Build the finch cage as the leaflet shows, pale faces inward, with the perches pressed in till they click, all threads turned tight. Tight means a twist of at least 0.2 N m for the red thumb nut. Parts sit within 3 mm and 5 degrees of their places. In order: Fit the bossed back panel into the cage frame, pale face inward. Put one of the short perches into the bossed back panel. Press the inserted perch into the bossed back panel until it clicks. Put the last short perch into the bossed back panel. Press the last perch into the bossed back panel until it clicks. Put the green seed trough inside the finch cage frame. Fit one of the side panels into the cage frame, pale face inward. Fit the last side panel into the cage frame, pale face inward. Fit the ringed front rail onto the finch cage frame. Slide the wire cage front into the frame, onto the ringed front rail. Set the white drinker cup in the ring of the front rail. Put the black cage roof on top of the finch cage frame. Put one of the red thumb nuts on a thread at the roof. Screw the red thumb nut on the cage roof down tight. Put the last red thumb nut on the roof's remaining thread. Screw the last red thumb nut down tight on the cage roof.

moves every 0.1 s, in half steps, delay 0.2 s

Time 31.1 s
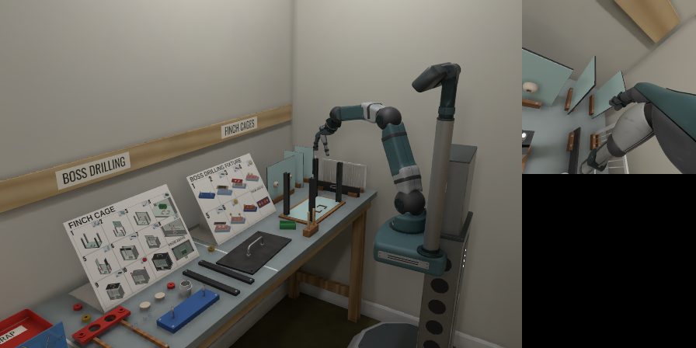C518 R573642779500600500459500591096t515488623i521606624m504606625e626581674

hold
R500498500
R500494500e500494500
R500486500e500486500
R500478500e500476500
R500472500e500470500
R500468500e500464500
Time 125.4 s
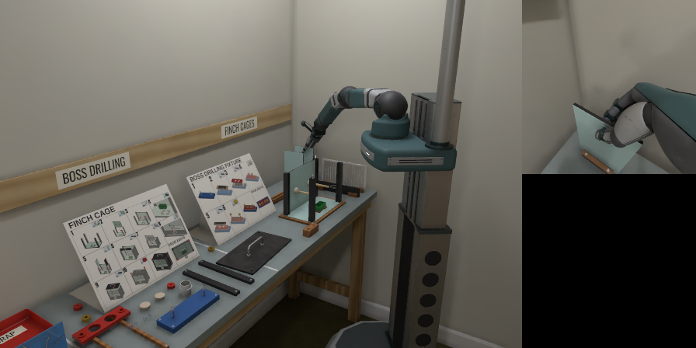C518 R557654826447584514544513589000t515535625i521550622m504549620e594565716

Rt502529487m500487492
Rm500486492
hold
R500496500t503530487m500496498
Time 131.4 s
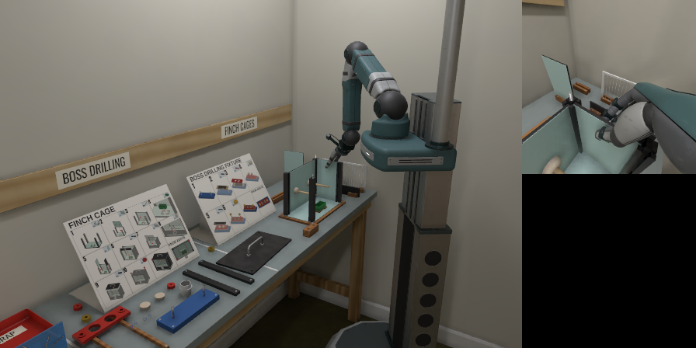C518 R578651746448583518541506591000t516534625i522549621m504547618e597519705

Rm501495498
Rt500524491i498488493m501495498
Rt500508498i499496498m500498499
Rt500499500i501501500m500501499
Rt500497500i501503501m499503500
Rt500495499i501505500m499505500
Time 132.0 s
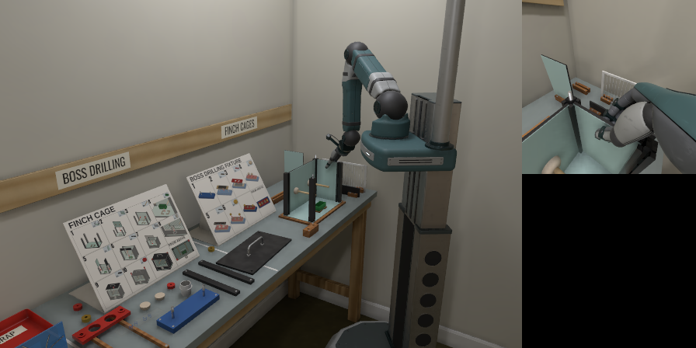C518 R578651746448583519541506591000t516534625i521550621m505549620e597519705

Rt499486499i501519503m499518504
Rt499489499i500519503m500517505
Rt499494499i499512502m500514504
Ri499504501
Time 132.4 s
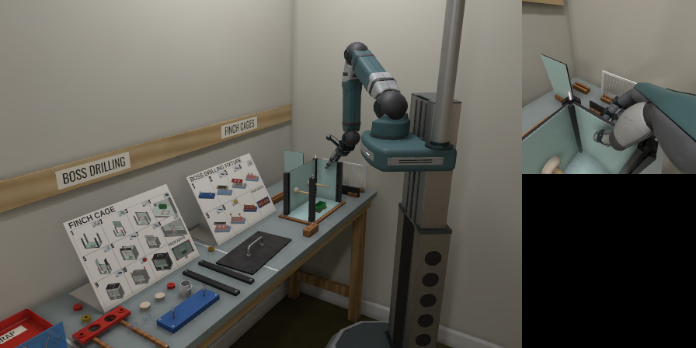C518 R578651746448583518541506591014t516528625i523558623m504556620e597520705

R500494500t500501500m500504501
R500468500i499501500
R498438502
R490422516503500504500
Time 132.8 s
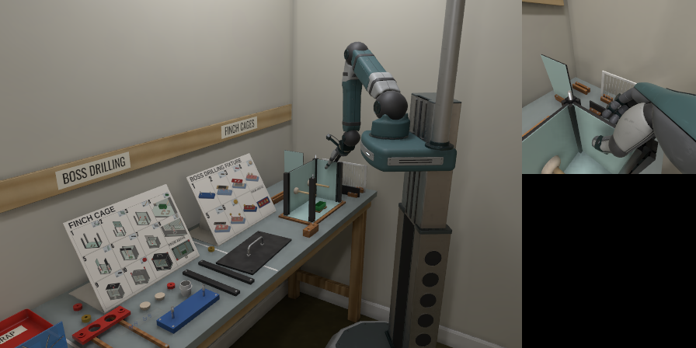C518 R578651746448583519541506591034t515522624i522571625m504570624e597519705

R479426533503502506500
R464448560505502509500
R451470580508502511500
R446484591508502513500
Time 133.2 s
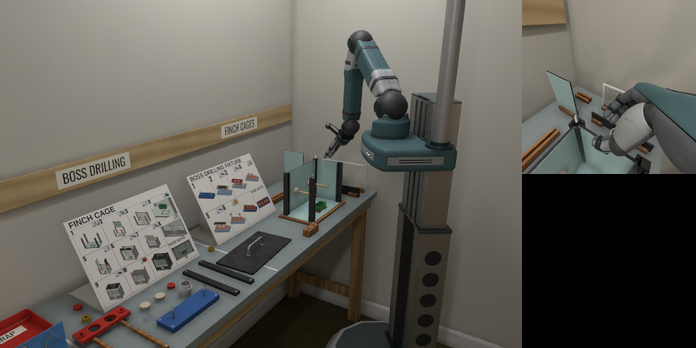C518 R576636749446582520542505591034t515522624i521571625m504571625e598507697

R447488592508504513500
R448494590510504515500
R446500591510504515500
R447506592510504515500
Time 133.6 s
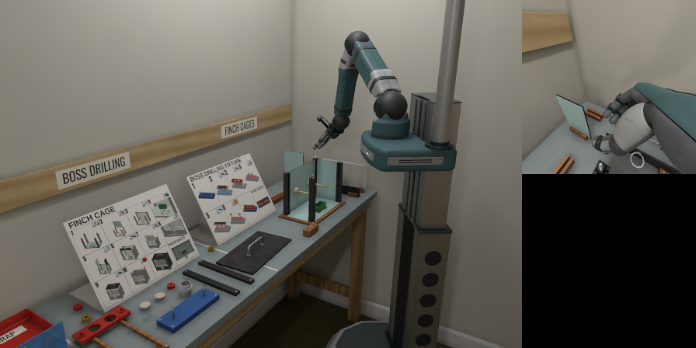C518 R565632767440576525543505590034t515522624i521571625m504571625e595510698

R449510594510504513500
R449516592510502513500
R450520588508502513500
R458520577508502511500
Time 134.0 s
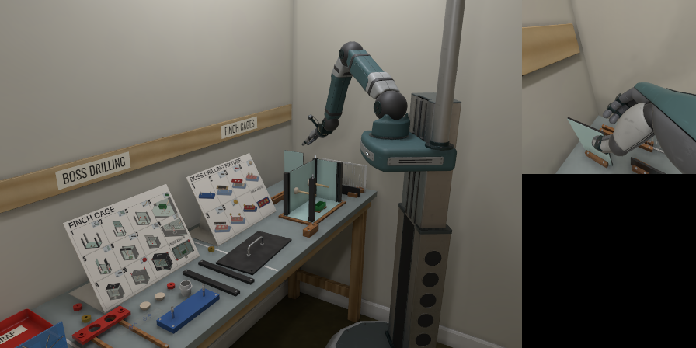C518 R553632787433567531545503589034t515522624i521571625m504571625e591521704

R468516561507502509500
R484508533
R497504510
R502500502500502502500
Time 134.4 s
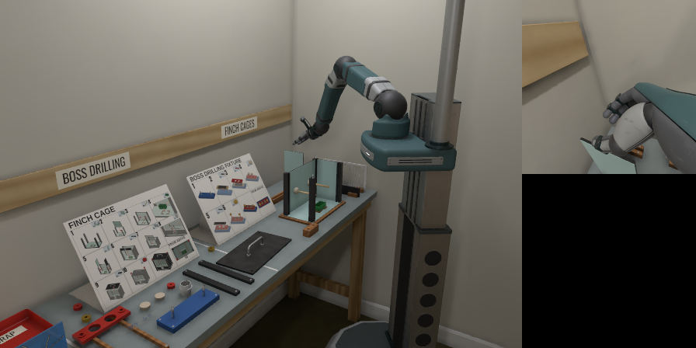C518 R543635804429560535546502589034t515522624i521571625m504571625e587534709

hold
hold
hold
hold
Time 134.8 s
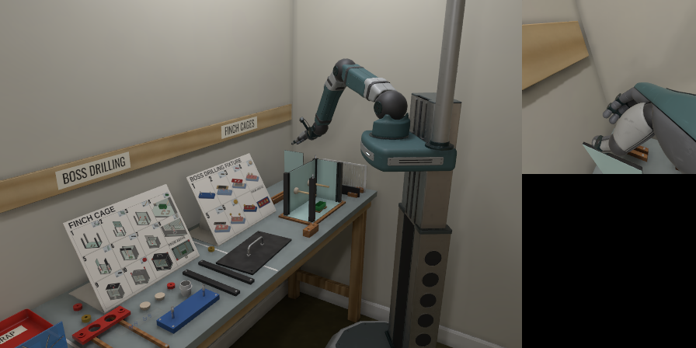C518 R543636805428559536546502589034t515522624i521571625m504571625e587536710

Rt500485500i501489501m500488502
Ri501484498m501483496
Ri500483496m501482494
Ri499483494m501485493
hold
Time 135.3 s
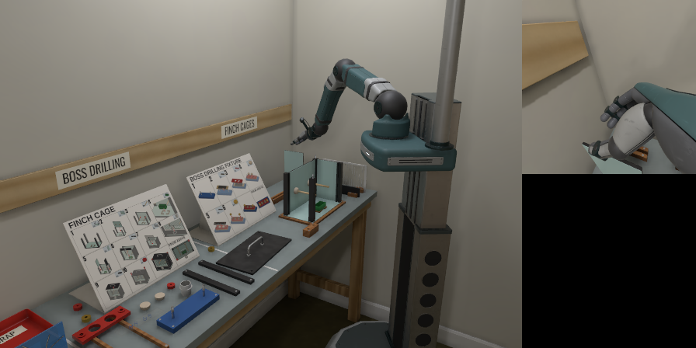C518 R543636805428559536546502589034t515510624i522559624m504558623e587536710

Rm500495498
hold
hold
hold
hold
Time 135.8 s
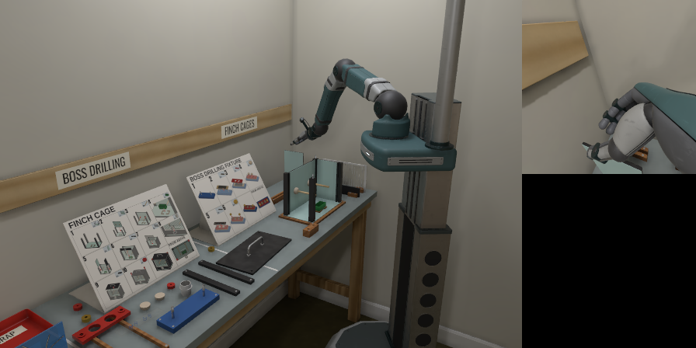C518 R543636805428559536546502589024t515507624i521545619m505547618e587536710

hold
R500522498
R498544498502498498500
R498554498
R498552500
R500550500
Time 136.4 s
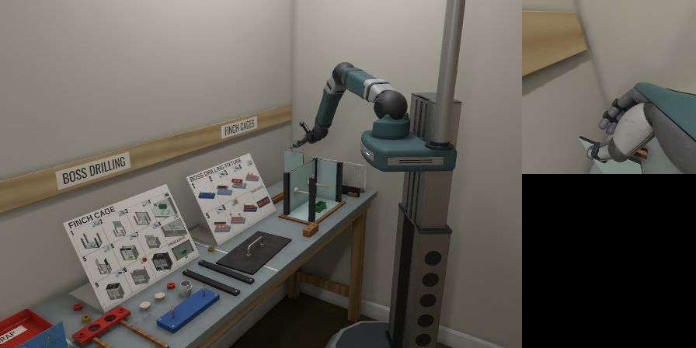C518 R542642805428560536546501589024t515507624i521545619m505547618e586540711

R500546498
R497536494
R495526491
R495512493500500502500
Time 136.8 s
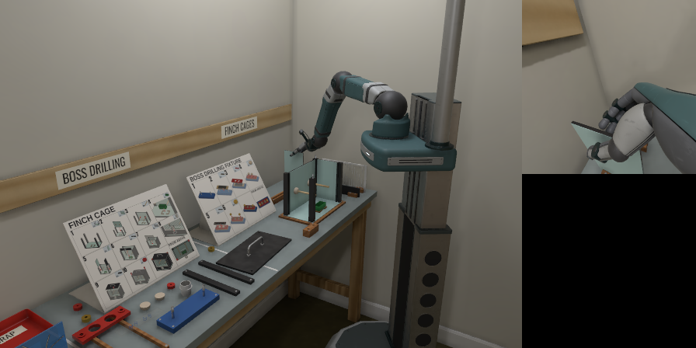C518 R542653804428559536546501589024t515507624i521545619m505547618e585550713

hold
hold
hold
Rt499522501
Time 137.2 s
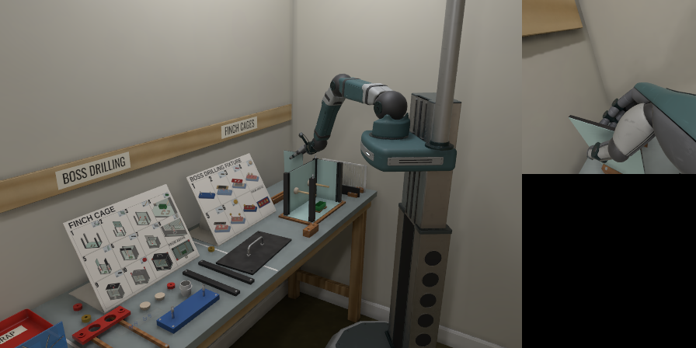C518 R541654804427559536545502589024t515507624i521545619m505547618e585552713

Rt499525500
Rt500525498
Rt503526495
Rt503526494i499499500
Rt503526492i499496498m500499499
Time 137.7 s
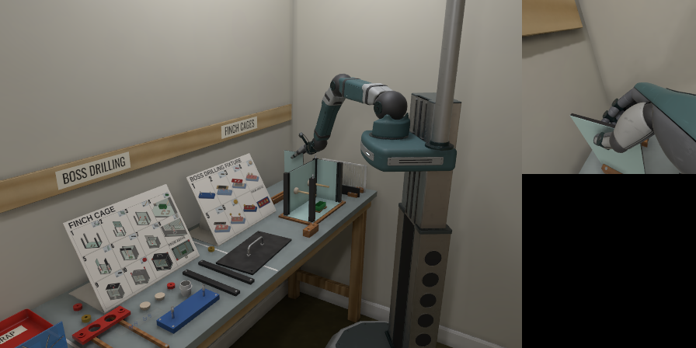C518 R541654804427559536545502589003t514528625i521546620m505547618e585552713

Rt502527490i499491496m500496498
Ri499486493m500492496
Ri499485492m501489494
Ri498484491m502487492
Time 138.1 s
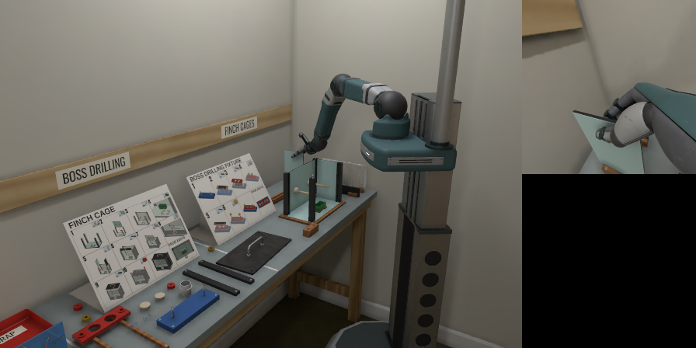C518 R541654803427559536545502589000t515535625i521551622m504550620e585552713

hold
hold
R500476500
R500452500
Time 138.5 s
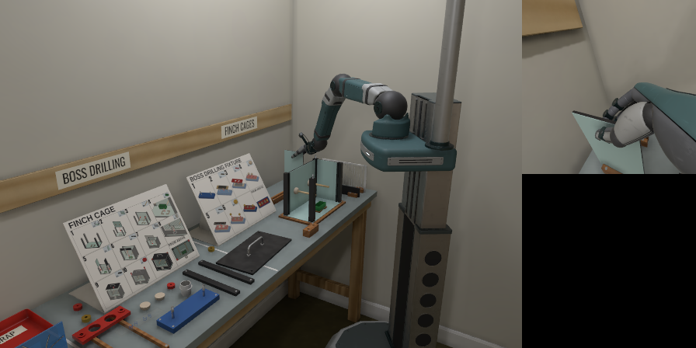C518 R541654804427559536545502589000t515534625i521549621m504548619e585552713

R502442500500500498500
R503444493497496492500
R506436485493490477500
R508420475487480464500
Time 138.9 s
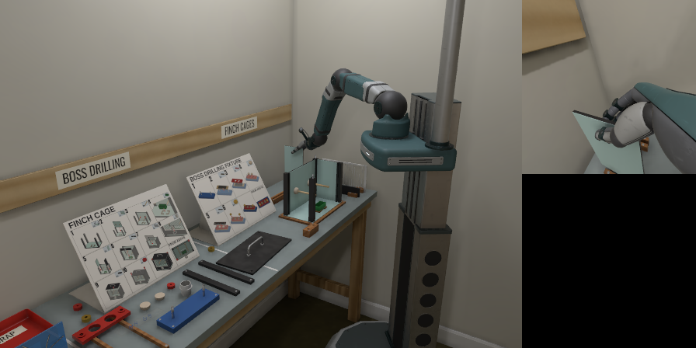C518 R541647803428559536545502589000t516534625i521549621m504547619e585545712

R511408464483472452500
R512402460480464446500
R512400458478460447500
R512400458477458451500
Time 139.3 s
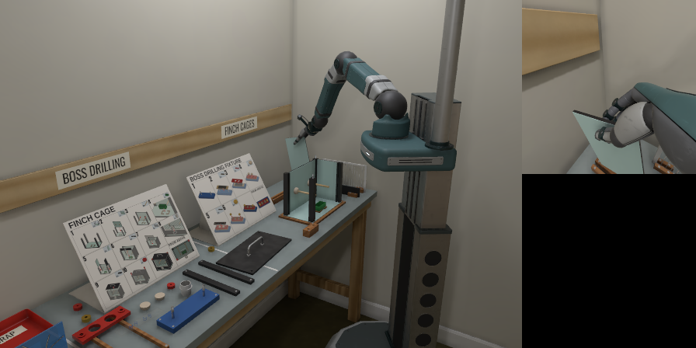C518 R544632798440577522534500594000t516534625i521549621m504547619e588526706

R510400458475454453500
R510402456475450455500
R512404456474448457500
R512406456472448462500
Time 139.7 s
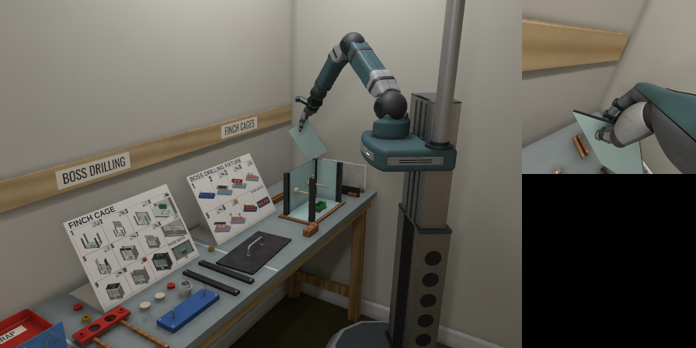C518 R548612788470595494505508600000t516534625i521548621m504547619e591509696

R512404456471446464500
R512408454469444468500
R512418454468444472500
R514430454466442475500
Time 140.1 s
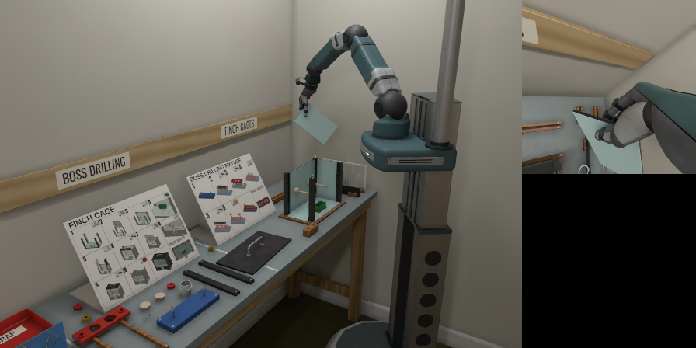C518 R552592778504596471473529592000t516533625i521548621m504547619e592503690

R516448453465442479500
R515466451465442481500
R515486449464442485500
R517498449462442487500
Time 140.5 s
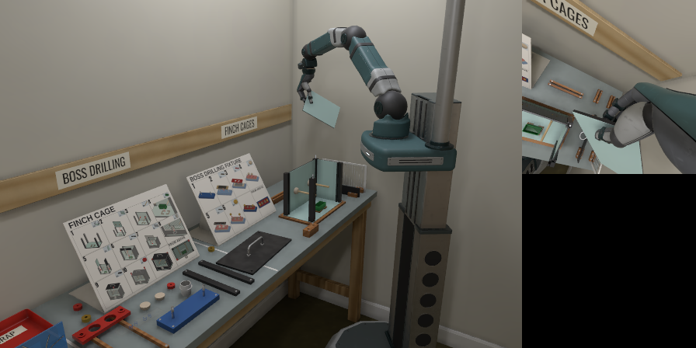C518 R556577768536584459447554565000t516533625i521548621m504547619e590504691

R519510449458442490500
R517518449459444494500
R519522447457444498500
R520522445456446500500
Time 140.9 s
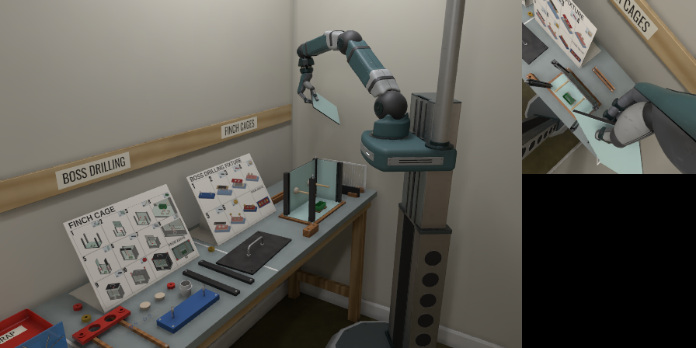C518 R561575757561568459434572522000t516533625i521548621m504547619e587509694

R521520447454448503500
R521518447452450507500
R521518449451450509500
R523518448449454511500
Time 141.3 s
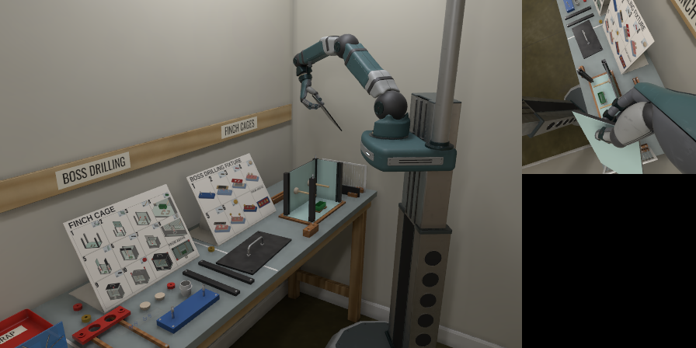C518 R566578746575557467435571473000t516533625i521548621m504547619e584512695

R525516448447456514500
R523514450450460517500
R520512459456468516500
R516510469464476513500
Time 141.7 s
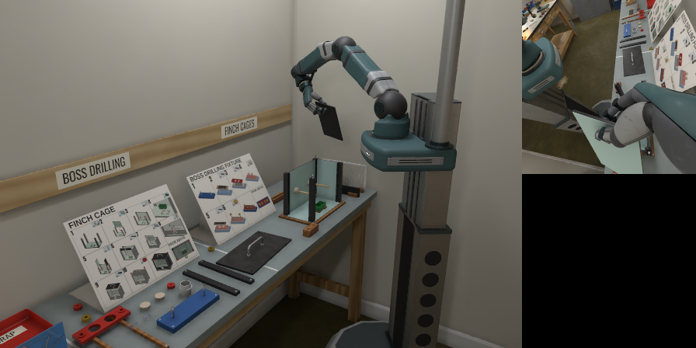C518 R571582735581553475447547430000t516533625i521548621m504547619e582514696

R510506482479488507500
hold
hold
hold
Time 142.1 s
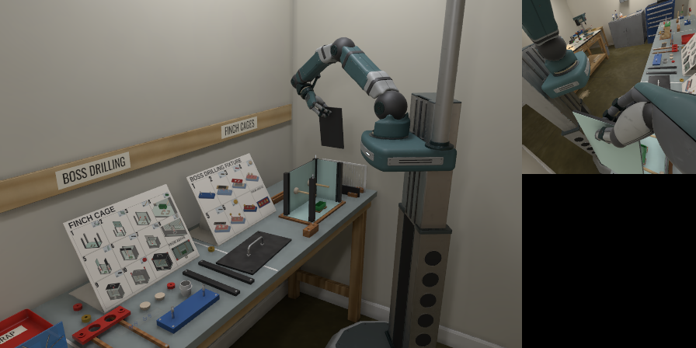C518 R574584728580555475458522412000t516533625i521548621m504547619e581515696

B500500503
B500500510
B500500521
R498500498 B500500533
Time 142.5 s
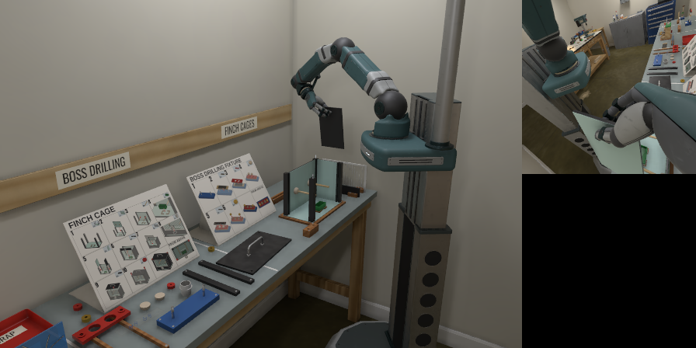C518 R574584728580555475458522412000t516533625i521548621m504547619e581515696

B500500543
B500500553
R498498498 B500500561
R498498498500498500500 B500500568
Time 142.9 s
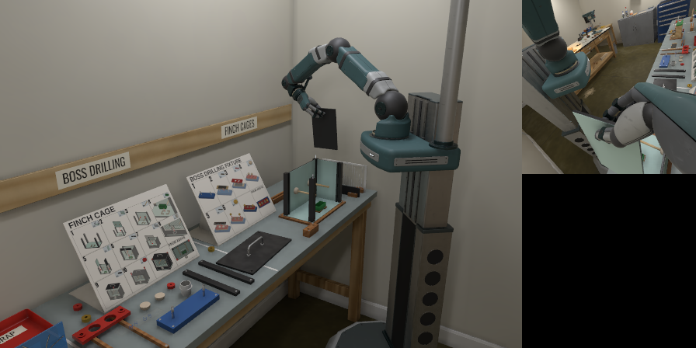C518 R564584722582554484468522408000t516533625i521548621m504547619e576515692

B500500573
B500500577
B500500581
B500500582
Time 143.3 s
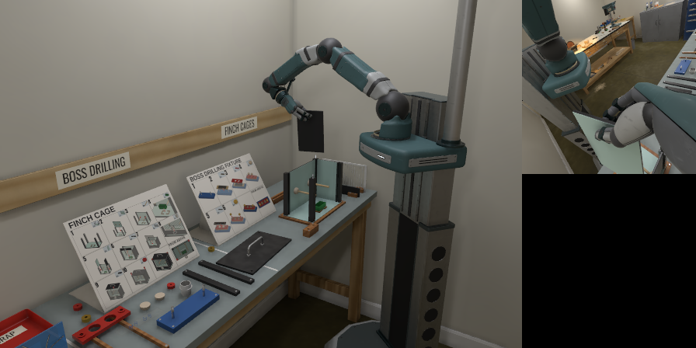C518 R547584706584555501487522403000t516533625i521548621m504547619e565515680

R501500498 B500500581
B500500579
R500500500500500500500 B500500575
B500500569
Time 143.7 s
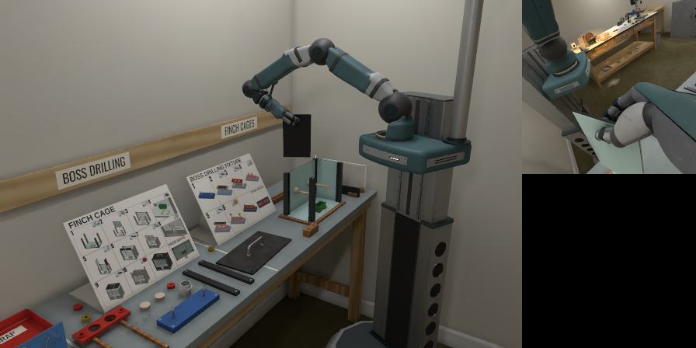C518 R532584685581555521511522403000t516533625i521548621m504547619e556515663

B500500562
B500500555
B500500545
R500498503 B500500535
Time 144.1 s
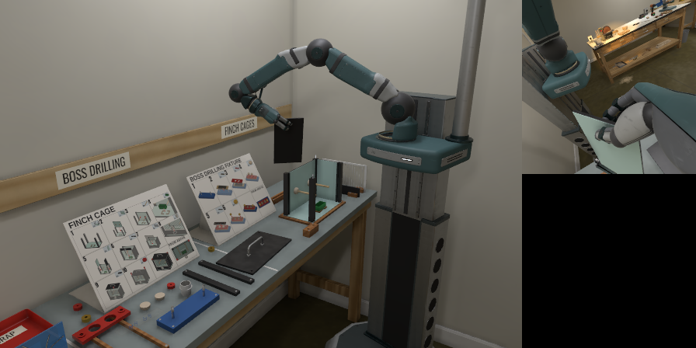C518 R524584665575555537530522407000t516533625i521548621m504547619e551515648

B500500524
R502500504 B500500513
B503500504
B513500500
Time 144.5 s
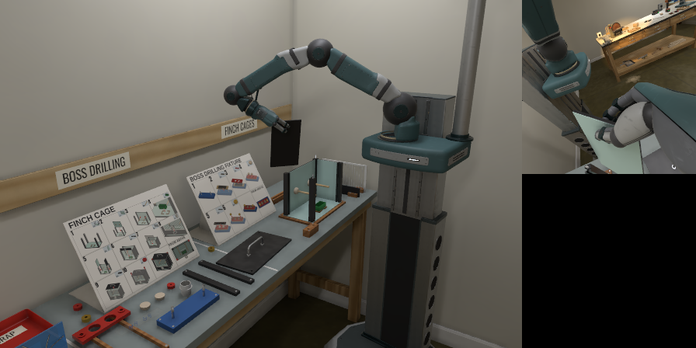C518 R522584655571555544539522410000t516533625i521548621m504547619e550515639

B526500499
B540500499
B551500500
B559500500
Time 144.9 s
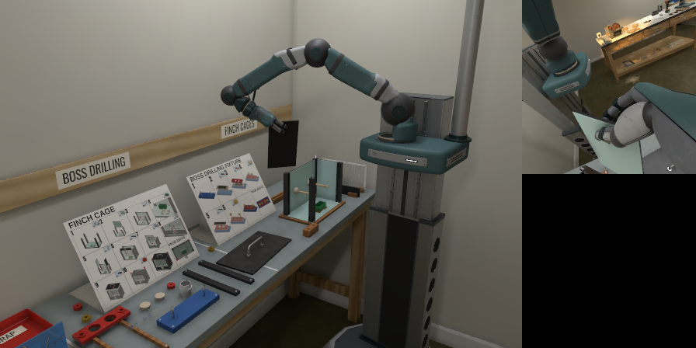C518 R517584650571555544538521410000t516533625i521548621m504547619e547515635

B562500500
B563500500
B561500500
B556500500
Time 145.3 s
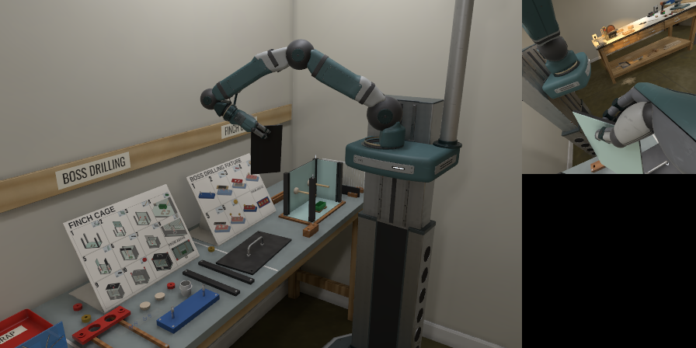C518 R500584631571555544539521410000t516533625i521548621m504547619e531515617

B547500500
B535500500
B522500500
B509500499
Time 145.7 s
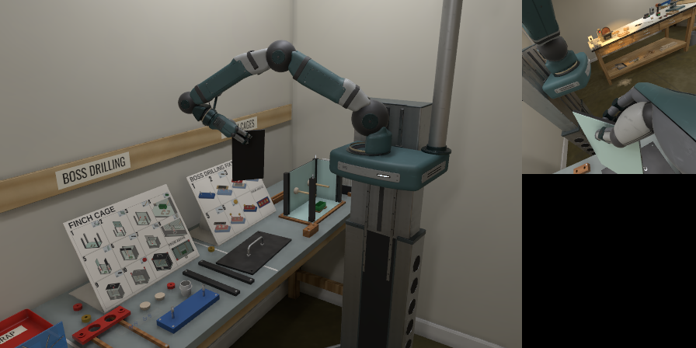C518 R485584614571554544539522410000t516533625i521548621m504547619e515515600

B501500494
B499500484
B500500471
R499500502 B500500460
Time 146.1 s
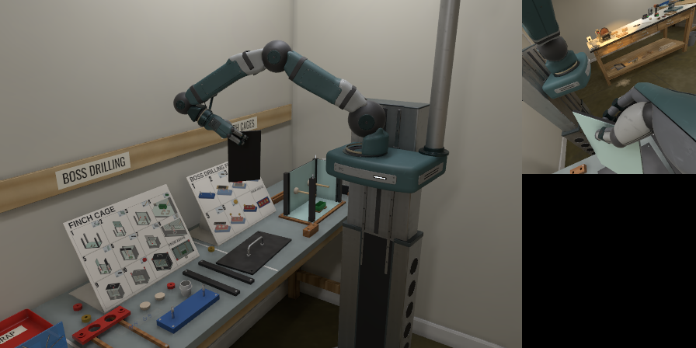C518 R483584613572555543538522410000t516533625i521548621m504547619e511515596

R499500502500502500500 B500500450
B500500442
B500500435
R500500500 B500500429
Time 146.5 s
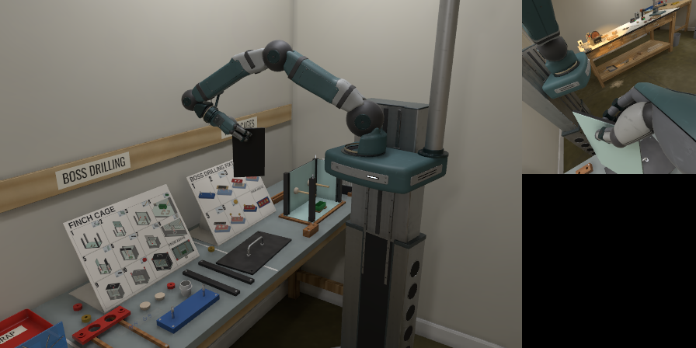C518 R487584626577555534526522406000t516533625i521548621m504547619e512515605

B500500424
B500500420
B500500418
B500500419
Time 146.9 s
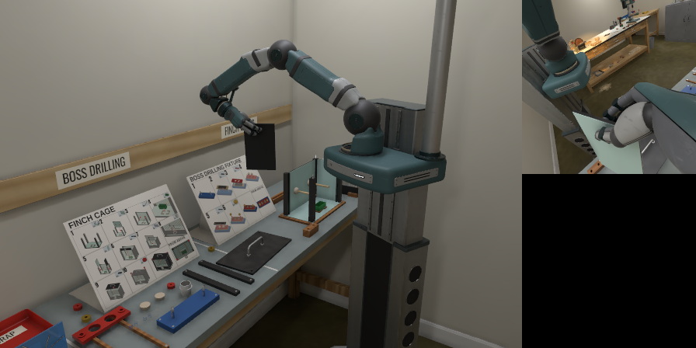C518 R497584647582555516505522402000t516533625i521548621m504547619e517515620

B500500422
B500500425
B500500429
B500500435
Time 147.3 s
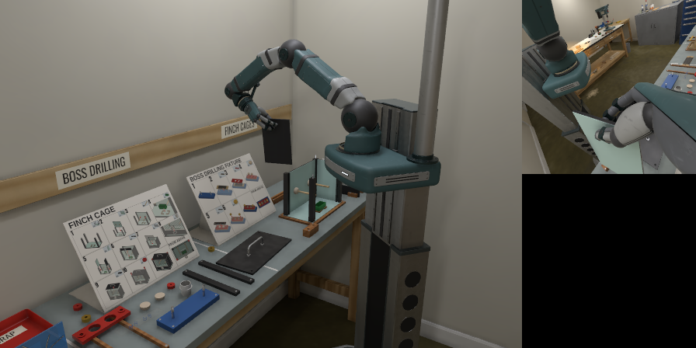C518 R513584668584555496482522404000t516533625i521548621m504547619e526515637

R500498500500500500500 B500500444
B500500453
R498500498 B500500463
B500500473
